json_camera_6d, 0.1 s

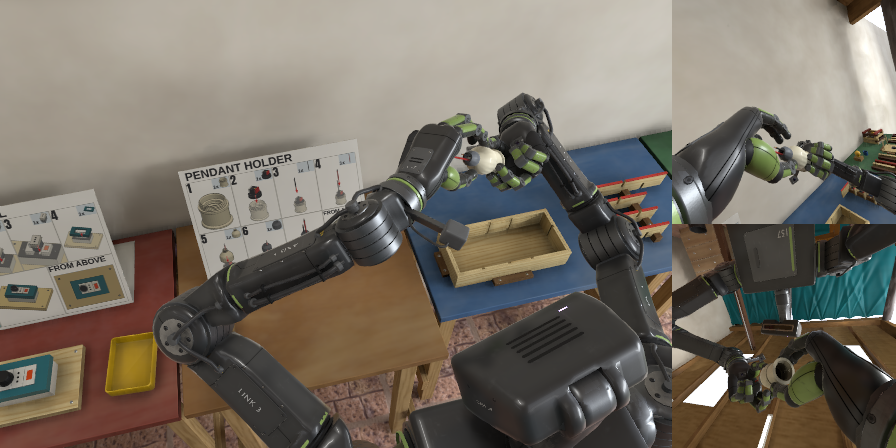R 238 -97 805, -67 2 -74, 36 89 -29, 27, tips 16 25 124, 24 68 125, 5 65 125, -10 43 55, -22 42 51. L 196 -96 750, 68 -4 73, -13 98 17, 33, tips 15 -23 125, 24 -70 125, 6 -71 125, -10 -41 66, -21 -39 59. Base. Camera 1137, -4 -60 -80
{"right": {"position": [0.238, -0.097, 0.805], "rotation": [-0.654, 0.461, 0.600, 0.356, 0.887, -0.294], "gripper": 0.027, "thumb": [0.016, 0.025, 0.124], "index": [0.024, 0.068, 0.125], "middle": [0.005, 0.065, 0.125], "ring": [-0.010, 0.043, 0.055], "little": [-0.022, 0.042, 0.051]}, "left": {"position": [0.196, -0.096, 0.750], "rotation": [0.723, 0.212, -0.658, -0.129, 0.976, 0.173], "gripper": 0.033, "thumb": [0.015, -0.023, 0.125], "index": [0.024, -0.070, 0.125], "middle": [0.006, -0.071, 0.125], "ring": [-0.010, -0.041, 0.066], "little": [-0.021, -0.039, 0.059]}, "base": [0.000, 0.000, 0.000]}

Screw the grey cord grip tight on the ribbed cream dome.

{"right": {"position": [0.238, -0.096, 0.804], "rotation": [-0.741, 0.035, 0.670, 0.043, 0.999, -0.004], "gripper": 0.012, "thumb": [0.019, 0.051, 0.115], "index": [0.021, 0.050, 0.119], "middle": [0.006, 0.057, 0.121], "ring": [-0.010, 0.043, 0.056], "little": [-0.021, 0.041, 0.051]}, "left": {"position": [0.197, -0.096, 0.750], "rotation": [0.737, 0.057, -0.674, -0.014, 0.998, 0.068], "gripper": 0.033, "thumb": [0.015, -0.023, 0.125], "index": [0.023, -0.071, 0.125], "middle": [0.006, -0.071, 0.125], "ring": [-0.010, -0.040, 0.065], "little": [-0.021, -0.039, 0.059]}, "base": [0.000, 0.000, 0.000]}
